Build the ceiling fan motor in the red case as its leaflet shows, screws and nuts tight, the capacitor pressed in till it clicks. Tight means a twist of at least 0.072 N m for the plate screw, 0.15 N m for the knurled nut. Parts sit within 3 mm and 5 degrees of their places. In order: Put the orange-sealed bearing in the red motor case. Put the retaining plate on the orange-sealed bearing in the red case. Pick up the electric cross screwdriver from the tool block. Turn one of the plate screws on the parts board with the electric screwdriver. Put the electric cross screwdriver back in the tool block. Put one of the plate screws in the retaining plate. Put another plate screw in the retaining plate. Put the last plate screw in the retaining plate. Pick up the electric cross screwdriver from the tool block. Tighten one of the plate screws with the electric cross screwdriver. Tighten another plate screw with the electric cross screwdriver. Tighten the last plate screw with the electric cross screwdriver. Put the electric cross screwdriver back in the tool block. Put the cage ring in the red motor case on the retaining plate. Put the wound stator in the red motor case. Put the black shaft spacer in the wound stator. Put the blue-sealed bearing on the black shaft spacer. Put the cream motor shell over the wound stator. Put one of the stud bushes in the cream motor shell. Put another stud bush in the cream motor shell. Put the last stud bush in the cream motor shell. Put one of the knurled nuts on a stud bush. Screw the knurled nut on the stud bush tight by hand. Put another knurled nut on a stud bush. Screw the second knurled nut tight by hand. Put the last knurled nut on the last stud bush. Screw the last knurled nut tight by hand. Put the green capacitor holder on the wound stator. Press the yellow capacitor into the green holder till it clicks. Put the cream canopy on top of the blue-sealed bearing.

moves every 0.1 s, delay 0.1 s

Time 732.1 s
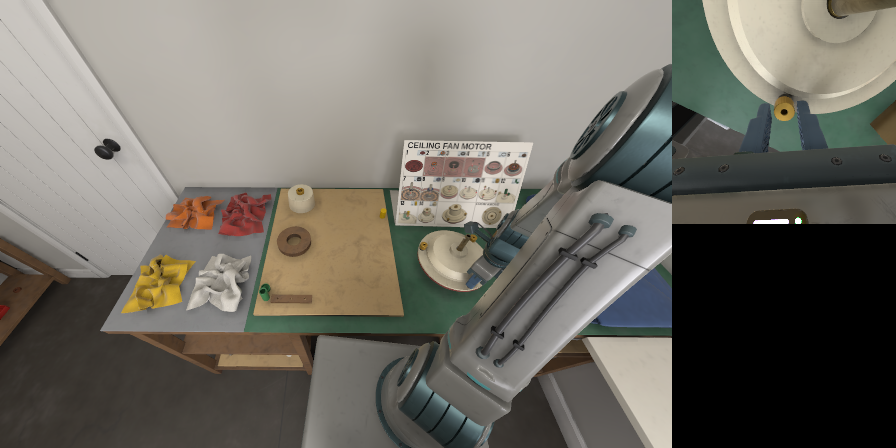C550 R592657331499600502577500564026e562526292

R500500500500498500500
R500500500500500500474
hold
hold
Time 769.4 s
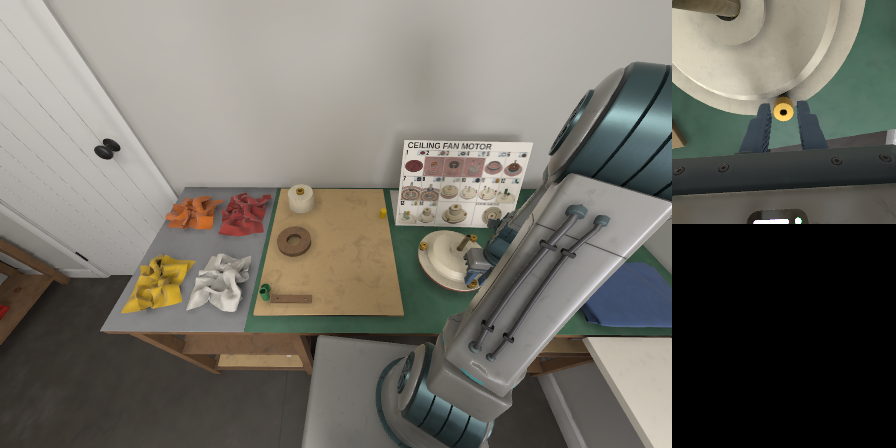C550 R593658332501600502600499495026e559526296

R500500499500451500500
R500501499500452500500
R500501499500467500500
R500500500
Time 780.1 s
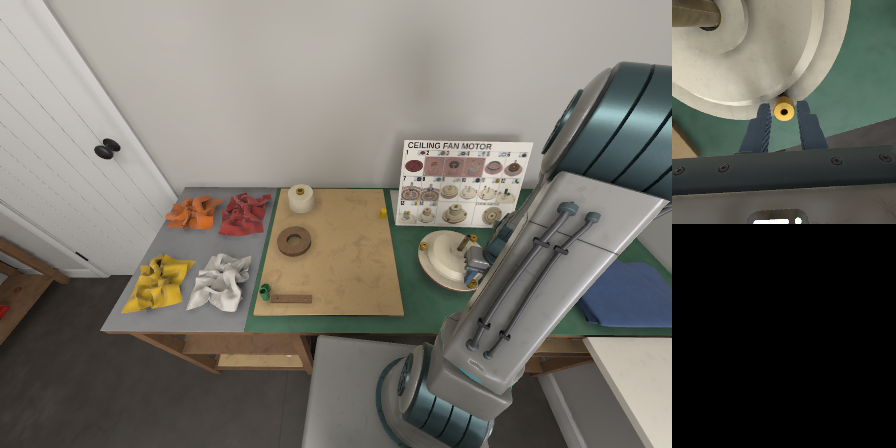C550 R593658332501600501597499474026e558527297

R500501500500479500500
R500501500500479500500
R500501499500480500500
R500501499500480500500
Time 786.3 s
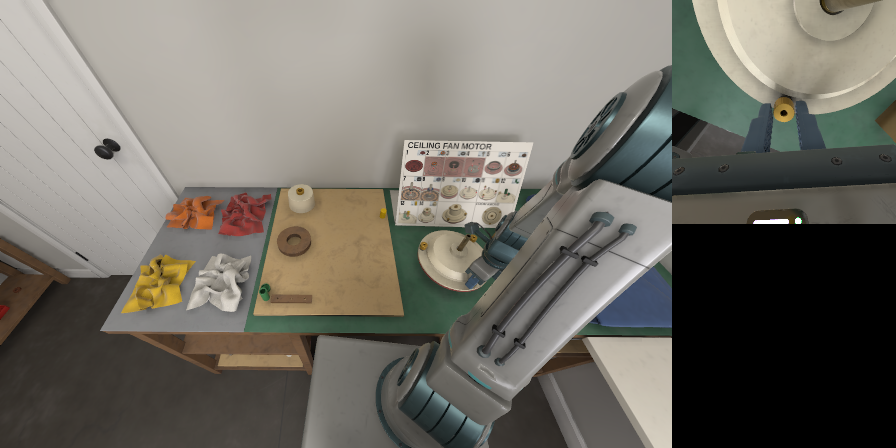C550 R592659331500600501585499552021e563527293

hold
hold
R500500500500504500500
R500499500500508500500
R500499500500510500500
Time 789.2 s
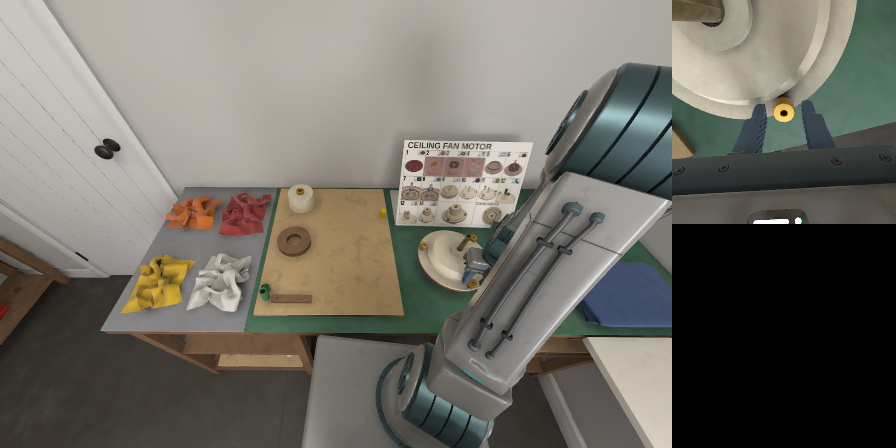C550 R593659332501600501597499475025e559527297

hold
R499500500500494500500
R499500500501486500500
R500500500501483500500
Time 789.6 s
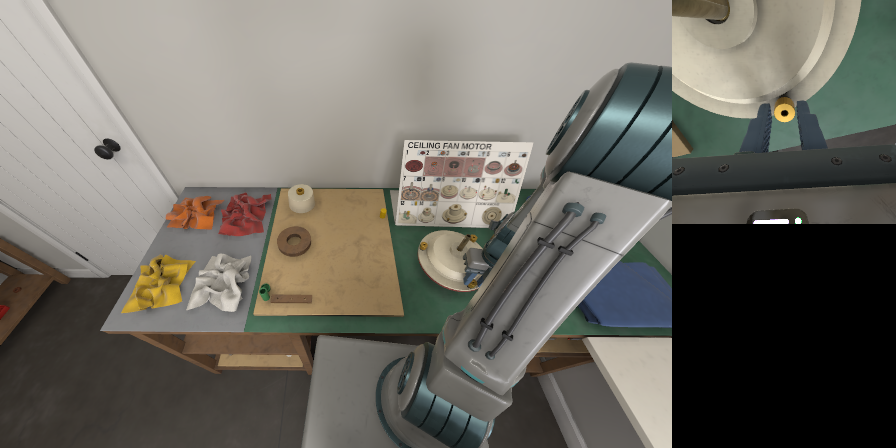C550 R592659332501600501598500481025e559527297

R501500499500482500500
R501500500500482500500
R500500500500482500500
R500499500500482500500
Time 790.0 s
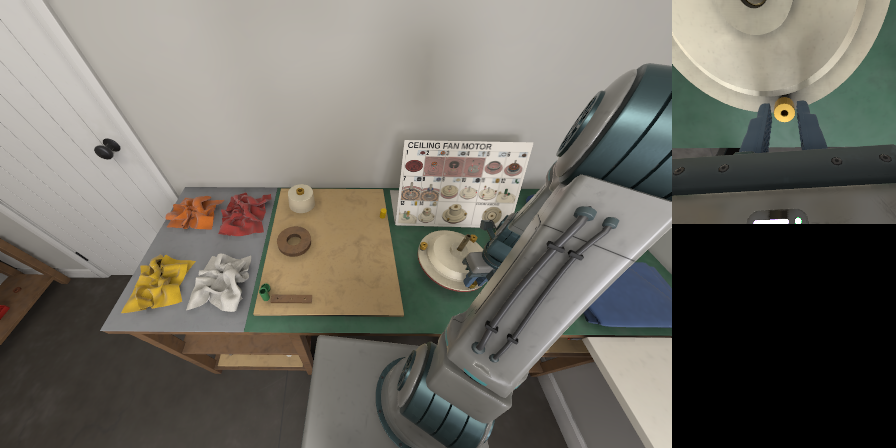C550 R592659331500600502600500508025e561527295

R500499500500482500500
R501500500500482500500
R500500500500482500500
R500500500500482500500
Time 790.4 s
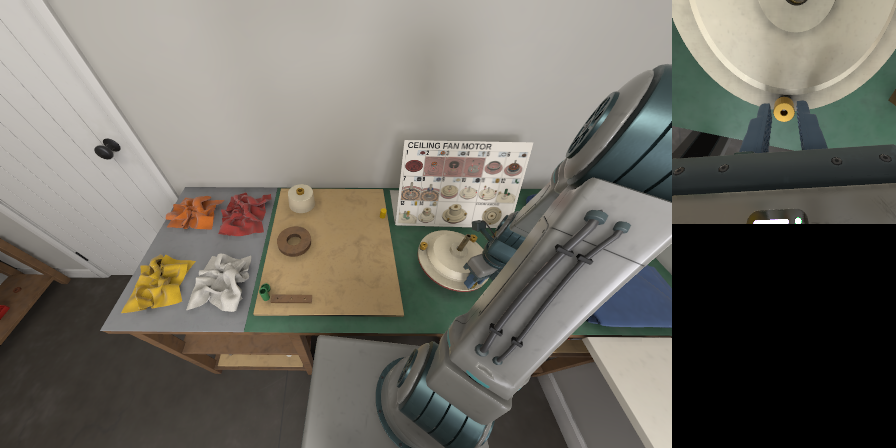C550 R592659331500600502594500534025e562527294

R500500500500483500500
R500500500500488500500
hold
R500500500
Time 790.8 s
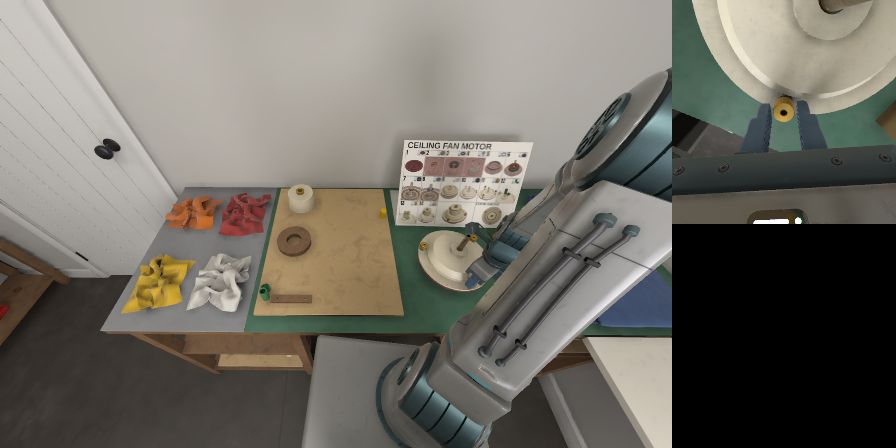C550 R592659331499600502585500553025e563527293

R500500500500501500474
hold
hold
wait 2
R500500500500503500500e497500504
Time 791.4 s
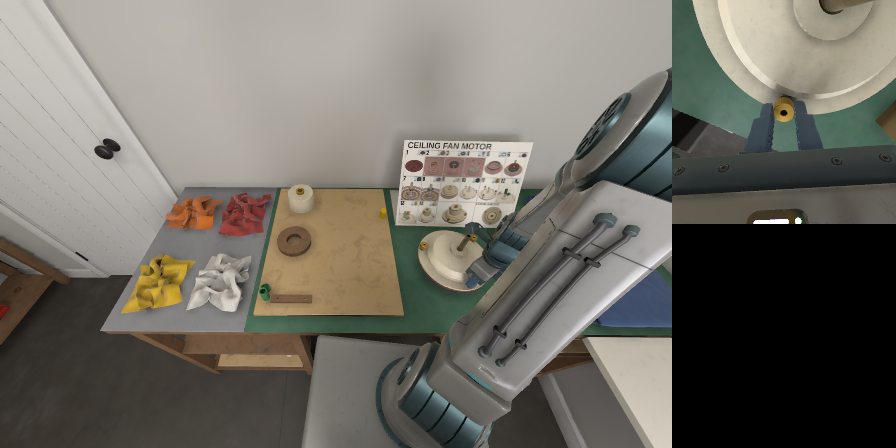C550 R592659331499600502585500552020e563527293

R500500500500508500500
R500500500500510500500
R500500500500511500500
R500500500500511500500
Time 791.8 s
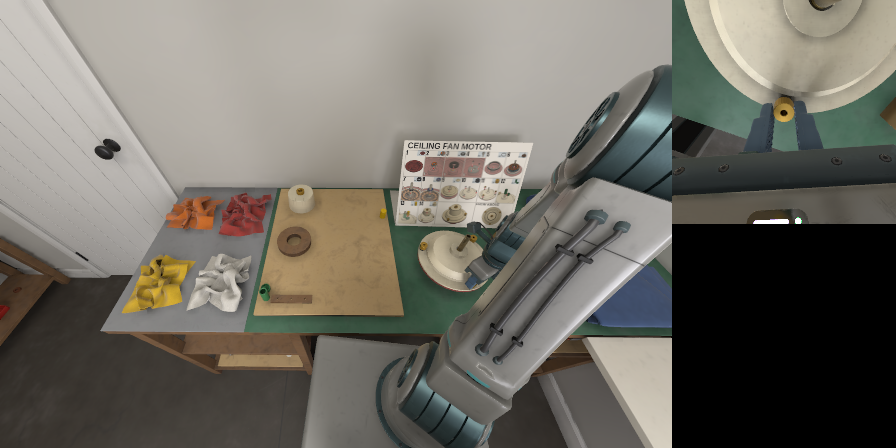C550 R592659331499600502590500544020e562527294

R500500500500511500500
R500500500500511500500
R500500500500511500500
R500500500500511500500
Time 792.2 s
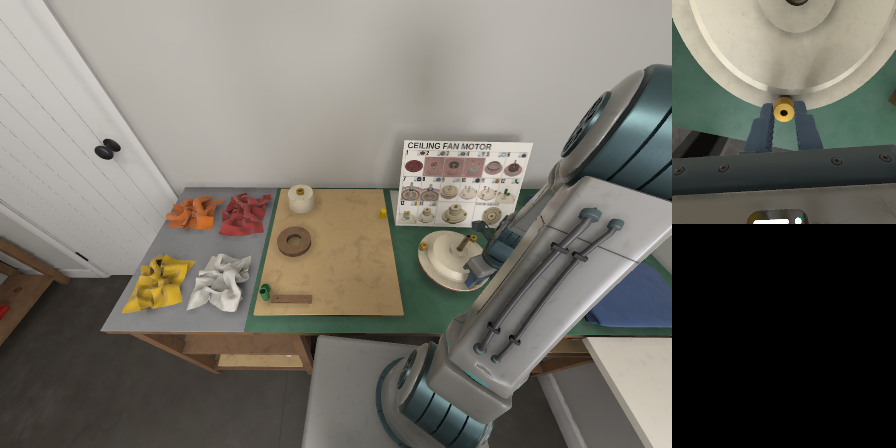C550 R592659331500600502596500529020e561527295

R500500500500511500500
R500500500500511500500
R500500500500510500500
R500500500500510500500
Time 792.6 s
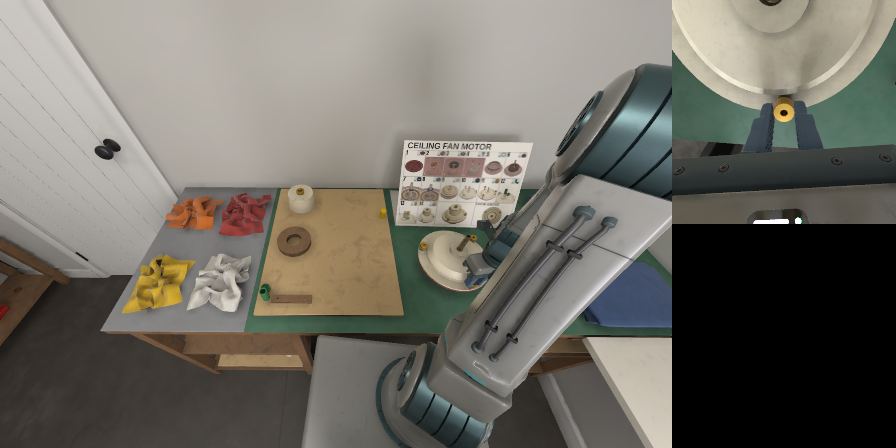C550 R592659331500600502599500513020e560527296

R500500500500511500500
R500500500500511500500
R500500500500511500500
R500500500500511500500
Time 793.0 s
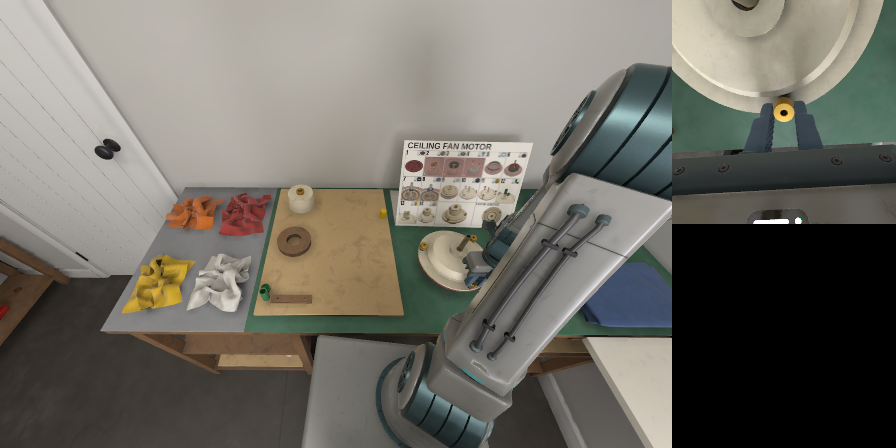C550 R593659331500600502600500497020e560527296

R500500500500511500500
R500500500500511500500
R500500500500510500500
R500500500500507500500
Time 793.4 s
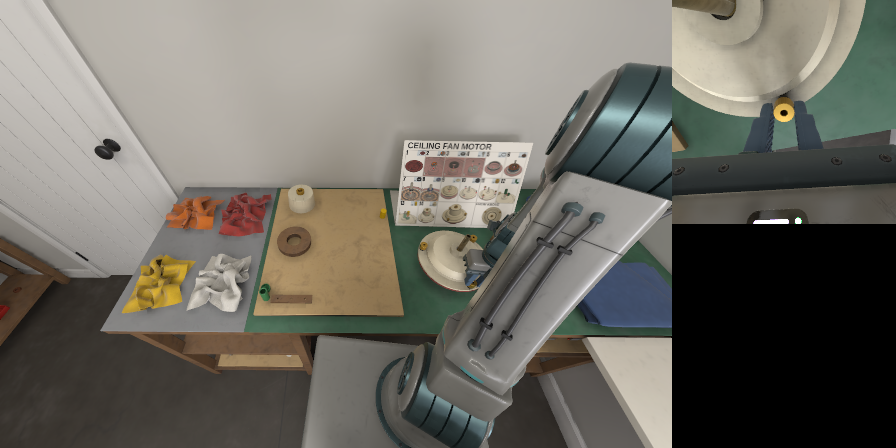C550 R593659331501600502598500481020e559527297

hold
hold
R500500500500500500514
R500500500500500500505
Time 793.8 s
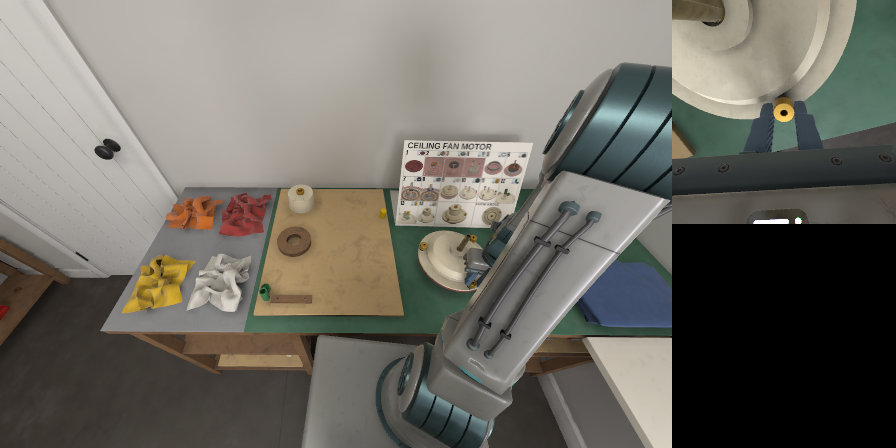C550 R593659332501600502597500475020e558527297

hold
hold
R500500500500499500500
R500500500500494500500
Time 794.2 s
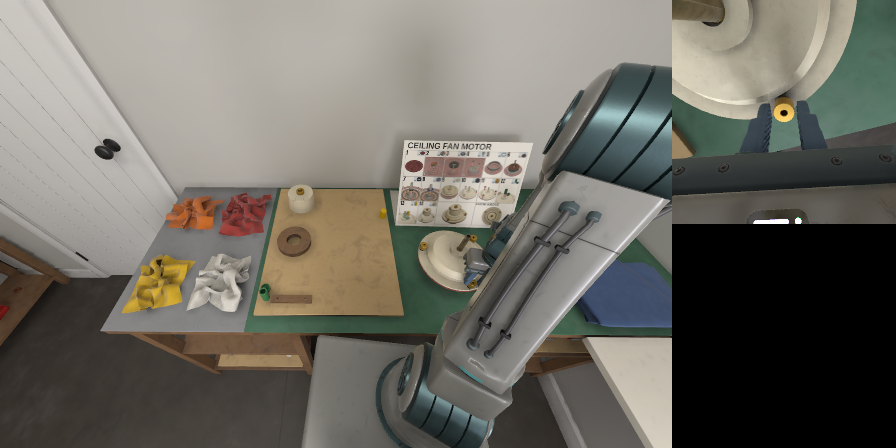C550 R593659332501600502597500475025e558527297

R500500500500487500500
R500499500500483500500
R500499500500482500500
R500500500500482500500
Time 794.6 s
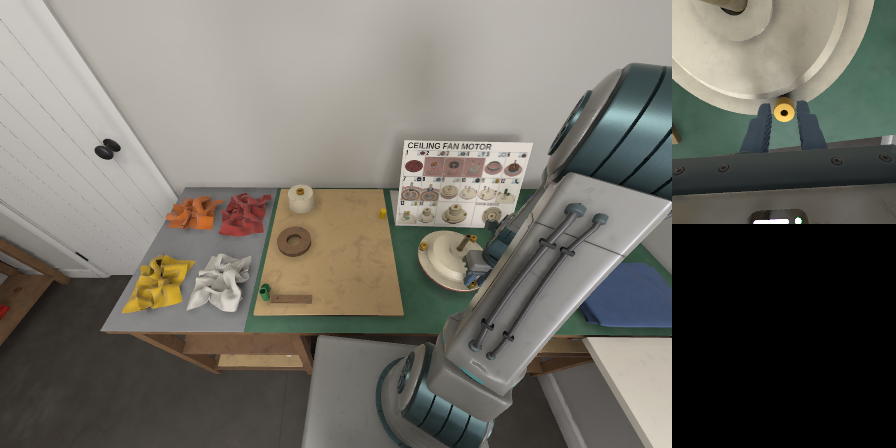C550 R592659332501600502600500494025e559527296

R500501500500482500500
R500500499500482500500
R500500499500482500500
R500500500500482500500
